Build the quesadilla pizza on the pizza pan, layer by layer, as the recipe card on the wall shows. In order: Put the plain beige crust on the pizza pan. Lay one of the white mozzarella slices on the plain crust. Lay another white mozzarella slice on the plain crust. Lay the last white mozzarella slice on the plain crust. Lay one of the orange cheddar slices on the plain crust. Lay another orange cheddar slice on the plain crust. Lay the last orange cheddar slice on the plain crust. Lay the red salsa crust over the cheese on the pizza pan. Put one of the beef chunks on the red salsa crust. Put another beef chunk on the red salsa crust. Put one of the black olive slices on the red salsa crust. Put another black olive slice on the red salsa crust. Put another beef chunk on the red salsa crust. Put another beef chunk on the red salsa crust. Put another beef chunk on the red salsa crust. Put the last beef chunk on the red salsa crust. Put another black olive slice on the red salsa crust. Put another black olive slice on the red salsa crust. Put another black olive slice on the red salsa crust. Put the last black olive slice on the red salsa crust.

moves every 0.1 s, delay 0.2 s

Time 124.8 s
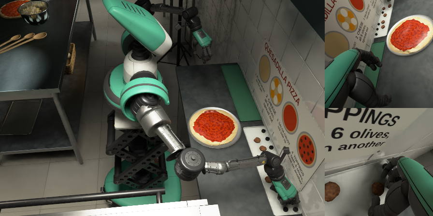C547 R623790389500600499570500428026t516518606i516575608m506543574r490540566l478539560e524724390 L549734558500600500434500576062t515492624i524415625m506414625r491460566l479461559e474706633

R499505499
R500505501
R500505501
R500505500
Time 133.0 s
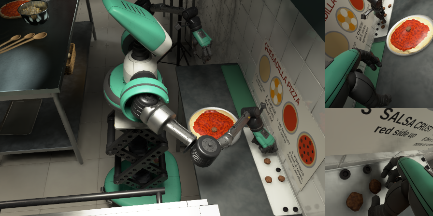C547 R618789450500600499576500435026t516518606i516575608m506543575r490540565l478539559e539727406 L549734558500600500434500576062t515492624i524415625m506414625r491460566l479461559e474706633

R502504500
R500505500
R500505500
R500505500
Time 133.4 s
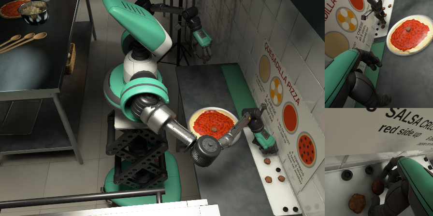C547 R619791451500600500576500435026t516518606i516575608m506543575r490540565l478539559e540728407 L549734558500600500434500576062t515492624i524415625m506414625r491460566l479461559e474706633

R500505500
R499505500
R500499500
hold
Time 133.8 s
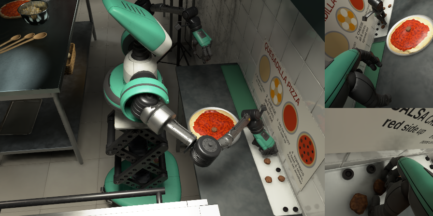C547 R619793451500600500576500435026t516518606i516575607m506543575r490540565l478539559e540729407 L548734558500600500434500576062t515492624i524415625m506414625r491460566l479461559e474706633

R500499500
hold
hold
hold
Rt500503500i500496500
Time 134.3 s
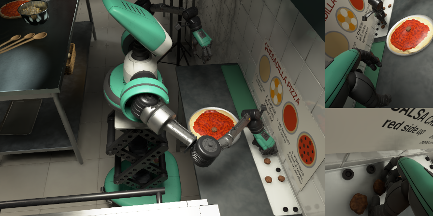C547 R619793451500600500576500435026t516518606i516575608m506543575r490540565l478539559e540729407 L549734558500600500434500576062t515492624i524415625m506414625r491460566l479461559e474706633

R500500500t501509500i501491500
Rt501512500i501488500
Rt501509500i502488500
Ri501494500
Rt500496499i501496498m500500499
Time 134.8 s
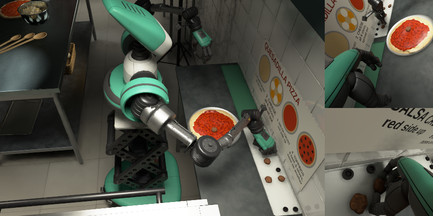C547 R619793451500600500576500435015t517525607i517568608m506543575r490540565l478539559e539729407 L549734558500600500434500576062t515492624i524415625m506414625r491460566l479461559e474706633

Rt500498498i501495497m500500497r500501498l501501498
Ri501494498
Rt500502499m500500497r500500497l501500497
Rm500500497r499500497l500500498
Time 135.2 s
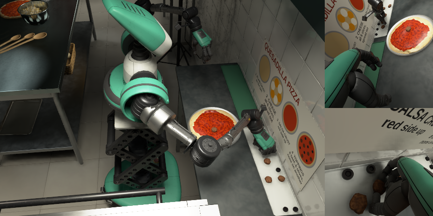C547 R619793451500600500576500435016t517523607i518564608m506543573r490540565l479539559e539729407 L549734558500600500434500576062t515492624i524415625m506414625r491460566l479461559e474706633

hold
R499497500t500502500
R497486502
R493475505
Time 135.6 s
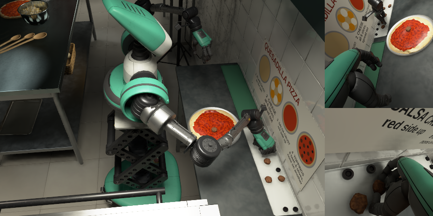C547 R619793451500600500576500435014t517524606i518563608m506543569r490540561l479540556e539729407 L548734558500600500434500576062t515492624i524415625m506414625r491460566l479461559e474706633

R479475515t500502499i500496498
R466482526
R458492532
R455498534499500501500e503503505
